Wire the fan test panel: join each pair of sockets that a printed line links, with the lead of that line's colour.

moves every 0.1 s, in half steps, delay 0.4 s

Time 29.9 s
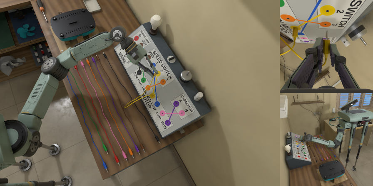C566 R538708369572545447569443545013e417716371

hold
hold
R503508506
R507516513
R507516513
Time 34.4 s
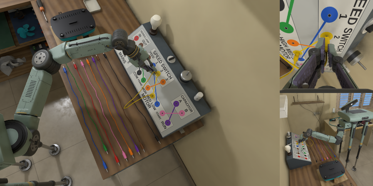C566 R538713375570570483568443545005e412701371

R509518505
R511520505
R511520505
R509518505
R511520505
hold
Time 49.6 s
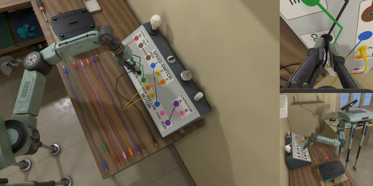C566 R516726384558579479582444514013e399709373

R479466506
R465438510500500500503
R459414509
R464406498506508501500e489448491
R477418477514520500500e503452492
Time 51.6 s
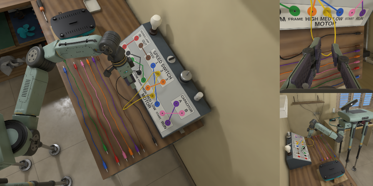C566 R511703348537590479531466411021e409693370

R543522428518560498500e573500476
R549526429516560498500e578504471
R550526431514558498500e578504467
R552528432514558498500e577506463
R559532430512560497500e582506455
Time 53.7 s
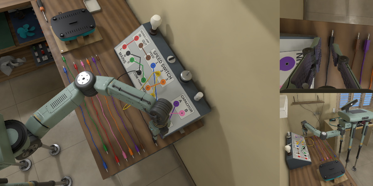C566 R546734296512597479415500447021e461702346

R493542493500506500500
R496536496
R498528498
R500522500
hold
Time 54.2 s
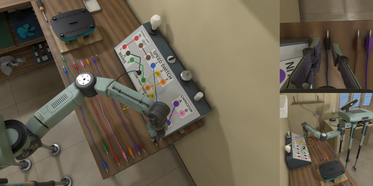C566 R544742294510597478409500458021e461707348

R500504500
R500502500500500500488
hold
hold
hold
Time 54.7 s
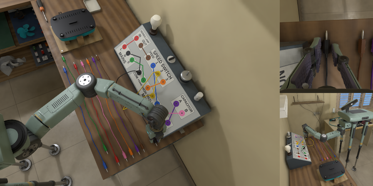C566 R544748294510597478409500458021e460710348

hold
hold
R500500500500500500490
hold
hold
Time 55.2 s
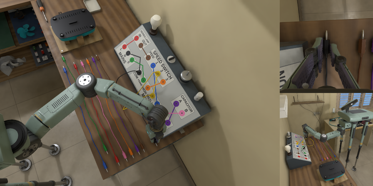C566 R544748294510597478409500458013e460710348

hold
hold
R494472497
R485444492
R456428483502500500500e480460512
R424428479506498501500e469454521
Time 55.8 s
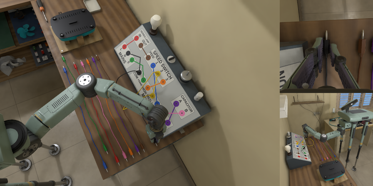C566 R544748294510597478409500458013e460710348

R397436488518496502500e459442523
R378446506532492506500e453430521
R375454534539490507500e433404520
R379460556539490507500e417398518
R385464573538490506500e411422522
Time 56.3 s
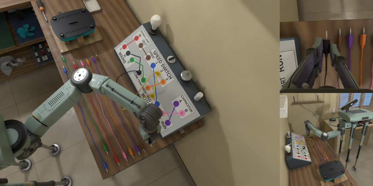C566 R532733291511598482410502457013e457703351

R388466583536490506500e407444523
R393468592532492504500e402462525
R398468599532492504500e396472524
R409470608532492504500e397482520
R424474614532492504500e396482512
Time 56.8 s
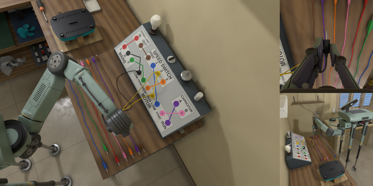C566 R504722301509599513413514453013e438681357

R441476626532492502500e383468498
R456478636532492500500e394474494
R472482638532492500500e418492496
R487486641530494500500e438504499
R499488645532494500500e454504499
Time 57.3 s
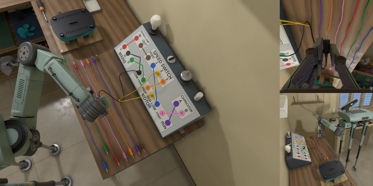C566 R477714331505590543416527452013e410675363

R508490642532494498500e470510502
R513492643535494496500e483516506
R519494643537494496500
R532498637541494497500
R547506628543494495500
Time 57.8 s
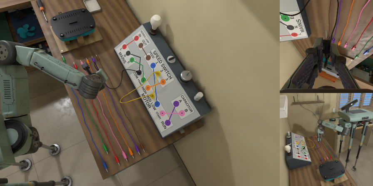C566 R473710367502575566419540456013e390672362

R565520602533498496500
R576534575518500498500e569522512
R573546549
R561550529
R544548519
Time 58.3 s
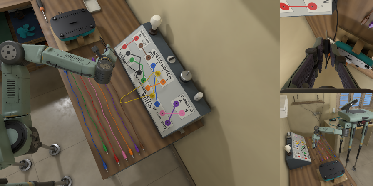C566 R481710402498550587424555467013e392676364

R533540512
R517524506
R508510501
hold
hold
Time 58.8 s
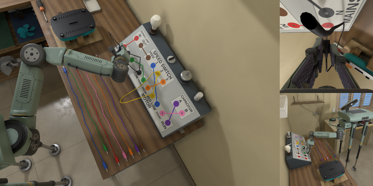C566 R497721413499545589424557470013e407683367

hold
R506508499
R510516499
R512516499
R510512499
R506508499
R506508499
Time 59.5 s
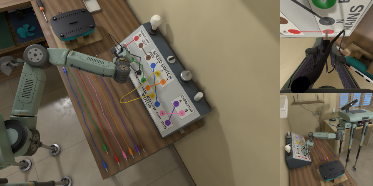C566 R499724413499545589424557470013e410685367

R504506498
R504504498
hold
R502502500
hold
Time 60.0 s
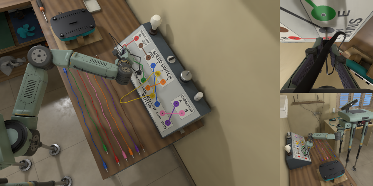C566 R501727413499545589424557470013e413687368

hold
R504502496
R505504491
R508504487
R510506485
R512508485e508496497
R512508487496504498500
R509508493487512494500
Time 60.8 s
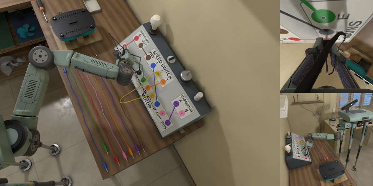C566 R502727412498545589424557470013e414688368

R504506498475520491500
R500502500469524488500
R500502500471522489510
R502502500481514492505
hold
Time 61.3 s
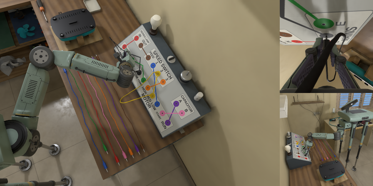C566 R503728409502548588424558470013e413687367

hold
R498498500498502500500
R490490499489510495500
R484482498479516491500
R486482498483512494500
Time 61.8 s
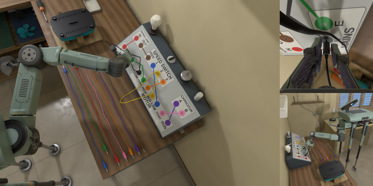C566 R504729409518563576424558470018e402690369

R494490499
hold
hold
R500500500500500500482
R500500500
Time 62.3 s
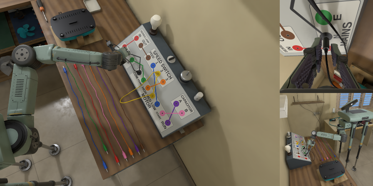C566 R501726409526569567424558470018e395691370

hold
hold
hold
hold
hold
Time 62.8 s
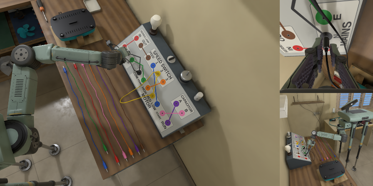C566 R501725409527570566424557470011e395691370

R502504500
R506508503
R507514505
R509518505e506502501
R511520505
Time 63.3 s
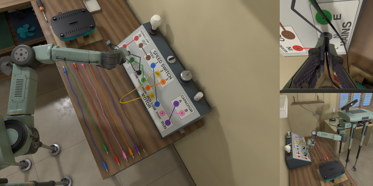C566 R501725409527570566424557470005e395691370

R511522505
R511524505
R509520505
hold
hold
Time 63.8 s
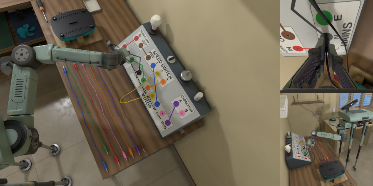C566 R502726409526569567424558470005e396691370

R506514503
R502508502
R500504500
R498500500
hold
hold
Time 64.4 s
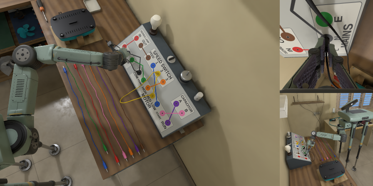C566 R502727409526569567424558470005e396691370

R498500498500500500512
hold
hold
hold
hold
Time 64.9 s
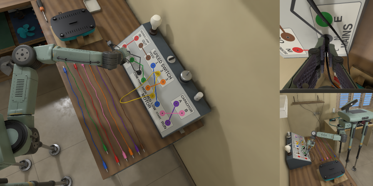C566 R502727409527570566424558470005e395691370

hold
R497490492
R489470475
R478448461500498498500
R471430454496496496503e478460485
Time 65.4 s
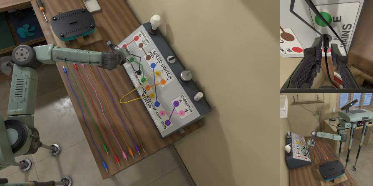C566 R502727409527570566424557470018e395691370

R472440464491484489500
R478464483482468480500
R484488498475456471500
R485496504473452469500
R485500506475452471500e505510505
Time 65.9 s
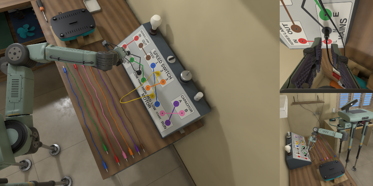C566 R497715401527570566426559468020e392686368

R483500508475450471500
R481502508477450471500
R481502508479450473500
R481500510479448475500e504508502
R479502510479448475500e502508502
